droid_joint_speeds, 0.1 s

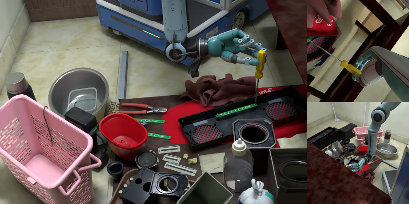R joints -56 81 53 44 -70 -89 -91, 379 593 227, 2 100 2, -100 2 -3, 16, tips 17 39 147, 27 73 149, 8 73 149, -12 52 66, -26 49 61. Camera 1322 1164 1002, -50 -58 -65, -70 71 -10

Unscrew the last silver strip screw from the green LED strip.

[0.11, 0.25, -0.39, -0.32, -1.02, -0.07, 0.41, 0.99, 0.000, 0.000, 0.000, 0.000, 0.000, 0.000, 0.000, 0.000, 0.000, 0.000, 0.000, 0.000, 0.000, 0.000, 0.000]
